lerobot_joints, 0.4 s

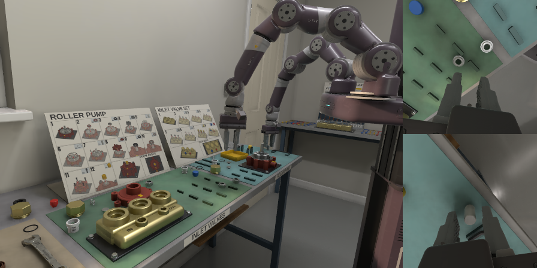R joints 41 43 64 55 -1 17 12, 340 -432 34, 0 -1 -100, -79 -61 0, 34. L joints 0 47 21 87 0 26 -74, 485 186 152, 0 0 -100, -96 -28 0, 24. Torso joints 888. Base. Camera 364 1067 378, 25 -95 -20, -96 -27 5
{"right_j1.pos": 41.0, "right_j2.pos": 43.0, "right_j3.pos": 64.1, "right_j4.pos": 54.9, "right_j5.pos": -0.7, "right_j6.pos": 17.4, "right_j7.pos": 12.2, "right_grip.pos": 37, "left_j1.pos": -0.2, "left_j2.pos": 46.7, "left_j3.pos": 20.9, "left_j4.pos": 86.8, "left_j5.pos": 0.2, "left_j6.pos": 25.7, "left_j7.pos": -73.8, "left_grip.pos": 26, "t1.pos": 888.0, "forward.pos": 0.0, "left.pos": 0.0, "turn_left.pos": 0.0}

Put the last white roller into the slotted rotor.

{"right_j1.pos": 40.9, "right_j2.pos": 43.1, "right_j3.pos": 64.0, "right_j4.pos": 54.8, "right_j5.pos": -0.7, "right_j6.pos": 17.6, "right_j7.pos": 12.3, "right_grip.pos": 0, "left_j1.pos": -0.2, "left_j2.pos": 46.7, "left_j3.pos": 20.9, "left_j4.pos": 86.7, "left_j5.pos": 0.2, "left_j6.pos": 25.7, "left_j7.pos": -73.8, "left_grip.pos": 26, "t1.pos": 888.0, "forward.pos": -0.2, "left.pos": -0.1, "turn_left.pos": 0.0}
